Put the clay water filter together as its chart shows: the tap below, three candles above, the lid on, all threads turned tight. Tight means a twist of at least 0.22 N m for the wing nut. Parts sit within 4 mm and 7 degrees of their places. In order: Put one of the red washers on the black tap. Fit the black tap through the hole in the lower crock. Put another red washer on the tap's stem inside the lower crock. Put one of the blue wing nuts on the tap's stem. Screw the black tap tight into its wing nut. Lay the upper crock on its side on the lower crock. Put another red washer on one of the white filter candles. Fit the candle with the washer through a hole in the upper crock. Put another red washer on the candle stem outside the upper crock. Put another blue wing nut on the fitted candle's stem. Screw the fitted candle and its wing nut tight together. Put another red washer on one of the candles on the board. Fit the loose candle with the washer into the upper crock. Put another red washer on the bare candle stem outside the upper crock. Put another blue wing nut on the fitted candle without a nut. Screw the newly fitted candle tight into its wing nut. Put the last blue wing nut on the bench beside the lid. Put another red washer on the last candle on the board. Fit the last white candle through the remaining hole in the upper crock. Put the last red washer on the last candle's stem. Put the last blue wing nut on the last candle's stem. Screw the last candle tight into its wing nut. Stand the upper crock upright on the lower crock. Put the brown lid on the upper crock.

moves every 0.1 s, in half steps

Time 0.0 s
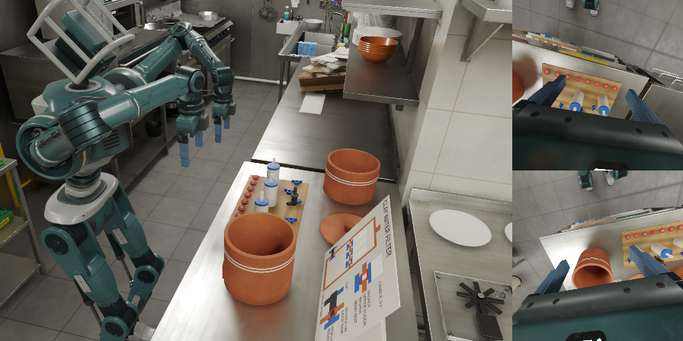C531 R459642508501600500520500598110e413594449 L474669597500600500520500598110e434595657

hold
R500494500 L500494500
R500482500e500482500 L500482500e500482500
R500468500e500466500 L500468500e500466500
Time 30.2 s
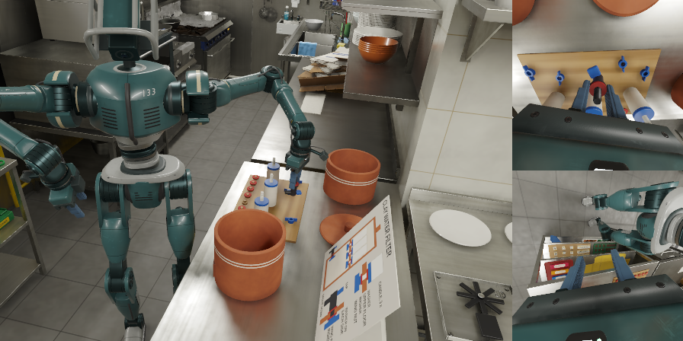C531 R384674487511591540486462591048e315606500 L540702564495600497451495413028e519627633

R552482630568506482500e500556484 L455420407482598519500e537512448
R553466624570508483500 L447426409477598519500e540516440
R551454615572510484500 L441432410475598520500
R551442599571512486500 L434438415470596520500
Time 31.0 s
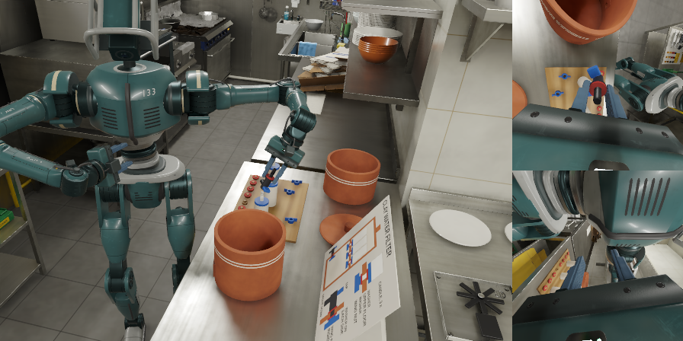C531 R408654532539504592480403513048e316630496 L512672527457590493420466549028e533629606

R552432514570526499500 L415460439455586525500
R552440498571530502500 L411464446452584527500
R551452484569532505500 L408466451449580528500
R550466469568534510500 L409470458445578530500
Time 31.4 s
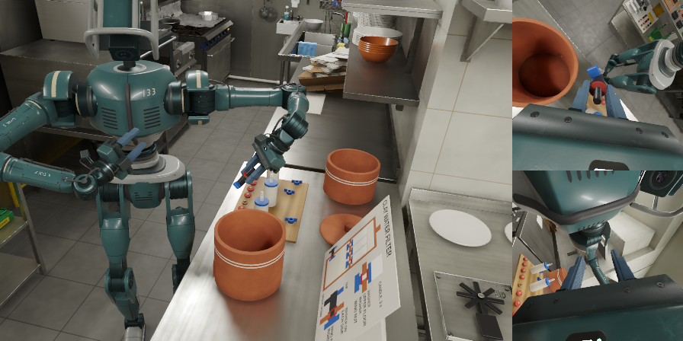C531 R418642534555465576479406472048e315643497 L495665516439580497466477591028e536628591

R550482458566534513500 L411472462443574534500
R548500449566536518500 L412476467442570536500
R545518443564536521500 L414476473439566536500e498496441
R539538442562536525500e494538522 L414478480436562539500e496498444
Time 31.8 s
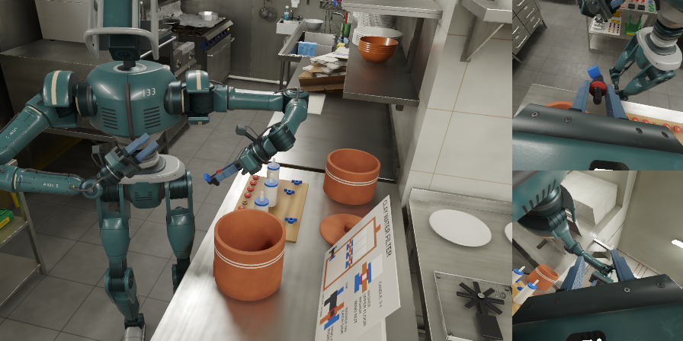C531 R429640523577444530476430432048e313658503 L474658508420560507525523594028e536628578

R535556444560536528500e488582553 L419482485435560543500e493504445
R528572449557534533500e482610578 L427486490437554544500
R516576456551530532500e484602588 L437490493442544540500
R509566473538522527500e492574577 L451494497453532533500
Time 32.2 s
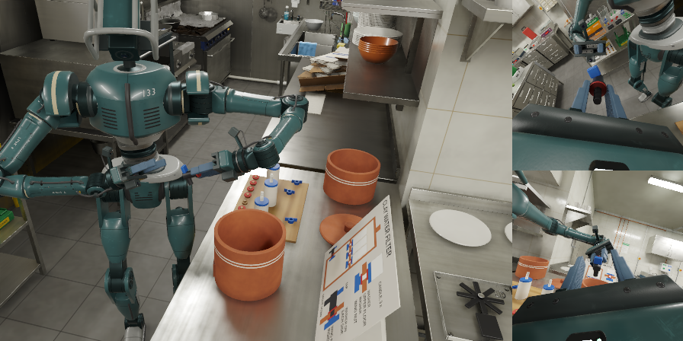C531 R435653512590459489469456416048e311676517 L457655506410539518542570558028e535630566

R505550484526516520500e497554561 L469498498467522525500
R501528491515508511500e499528534 L485500498483512513500
L496502500
hold
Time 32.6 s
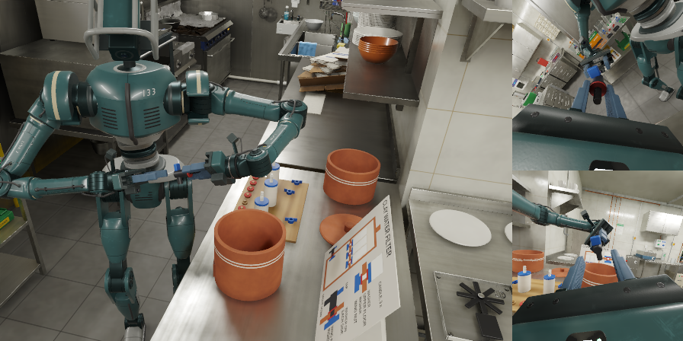C531 R436660510592469478467464413048e310683525 L453655505408531523538582543028e534632562

hold
L500500500500500500500
hold
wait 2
R521498496501500498500
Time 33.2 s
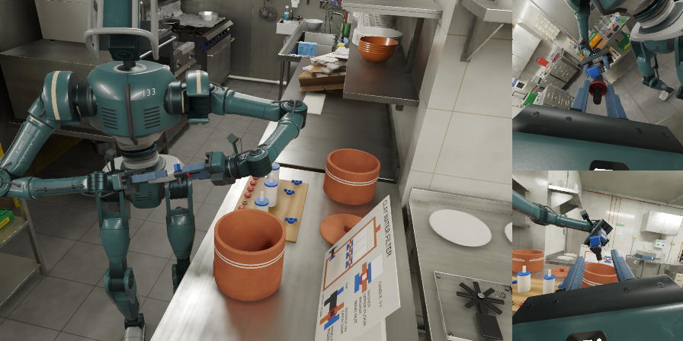C531 R436660510592469478467464413048e310683525 L453655505408531523538582543028e534632562

R543496490503500495500
R555490486
R555488486501502498500
R548486489
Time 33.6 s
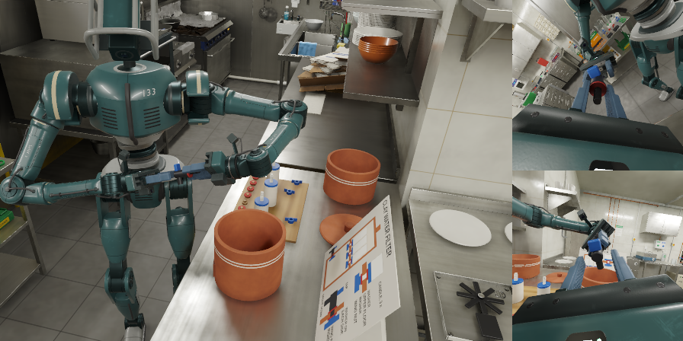C531 R448658507591467477465466412048e321687522 L453655505408531523538582543028e534632562

R537488492
R522494494
hold
hold
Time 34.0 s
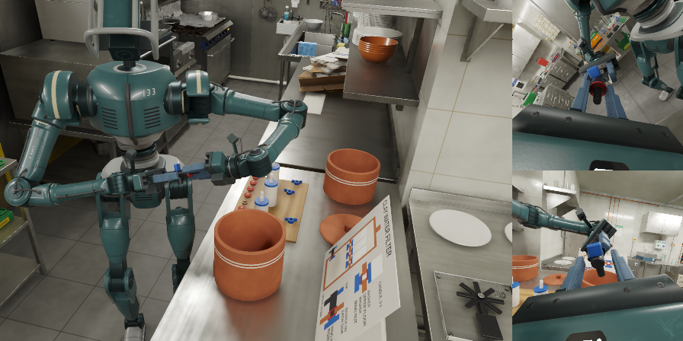C531 R452657506591467477465466412048e327687519 L453655505408531523538582543028e534632562

R497500501500500500460
R500500500500500500460
R500500500500500500460
R500500500500500500462
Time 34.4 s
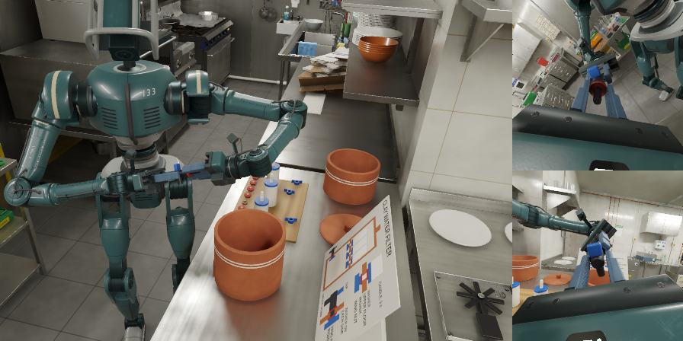C531 R451657506591467477465466412025e327687519 L453655505408531523538582543028e534632562

hold
hold
R500500500 L500500500500500500518
hold
